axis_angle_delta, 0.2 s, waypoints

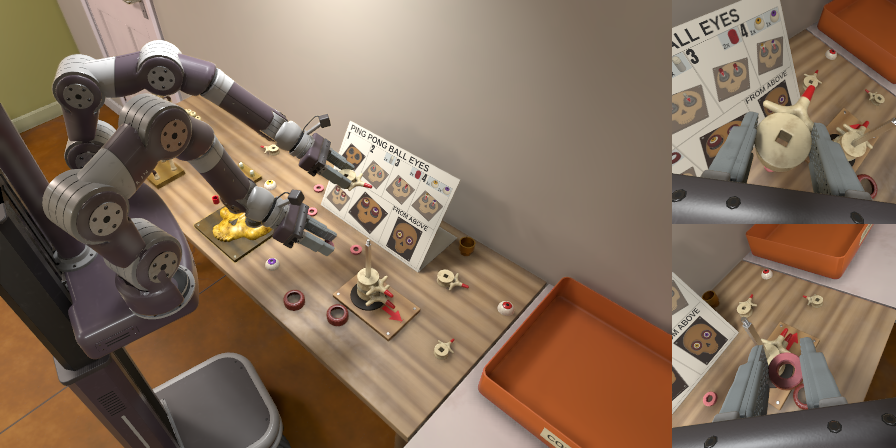R 418 -217 270, 62 -51 -60, -63 -77 1, 32. L 572 -54 279, 59 -51 -63, -65 -76 0, 49. Base. Camera 66 -884 1093, 34 61 -71, 85 -53 -5

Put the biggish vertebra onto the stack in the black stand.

right position: 0.0 -0.1 0.0; gripper: 2.7
left position: 0.0 -0.2 0.0; rotation: 0.36 -0.76 0.54 0.1; gripper: 4.4
base: 0.0 -4.1 5.9
